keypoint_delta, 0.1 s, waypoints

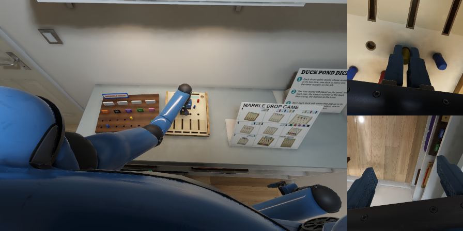R 479 749 -3, 0 100 0, -31 0 95, 94. L 61 816 495, 0 100 -1, -100 0 4, 12. Base. Camera 876, 0 87 50, 100 0 0

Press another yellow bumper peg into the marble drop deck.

R500500500 L500502499482500502518500502 B499500500
